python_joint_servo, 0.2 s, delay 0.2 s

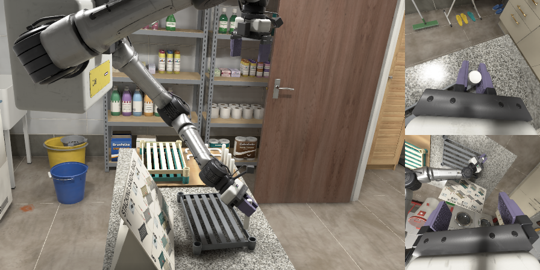R joints 119 3 -104 78 -59 84 26, 511 76 1436, 1 2 -100, 69 -72 -1, 94. L joints 40 20 -84 77 -15 -38 -100, 568 29 940, 77 -32 -56, -38 -93 0, 18. Torso joints 745. Base. Camera 364 -1010 1567, 2 94 -34, 100 0 7
right.servo_j([2.076, 0.054, -1.814, 1.359, -1.031, 1.468, 0.453])
right.gripper.move(0.094)
left.servo_j([0.703, 0.357, -1.458, 1.346, -0.255, -0.659, -1.752])
left.gripper.move(0.018)
torso.move(0.745)
base.move(0.000, 0.000, 0.000)

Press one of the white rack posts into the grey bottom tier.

right.servo_j([2.076, 0.055, -1.814, 1.359, -1.031, 1.468, 0.453])
left.servo_j([0.711, 0.239, -1.449, 1.147, -0.281, -0.578, -1.732])
left.gripper.move(0.000)
